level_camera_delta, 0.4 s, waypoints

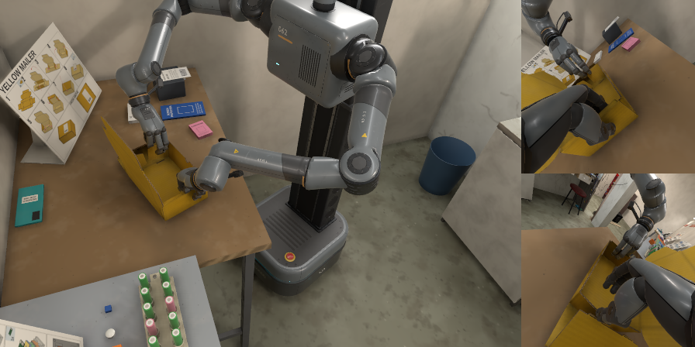R -292 854 929, -7 100 -5, 60 0 -80, 38, tips 17 19 124, 26 73 125, 6 73 125, -13 40 66. L -157 895 758, -12 99 0, 61 7 -79, 7, tips 18 -40 122, 25 -64 124, 6 -63 124, -14 -43 57. Base. Camera 1743, 4 72 69, 100 -5 0

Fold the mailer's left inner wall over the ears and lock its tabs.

R498533508499498500477t502518496i499491498m500491498r500500497 L502499502500500501493t502486494i499508497m500510496r500500500 B500500500
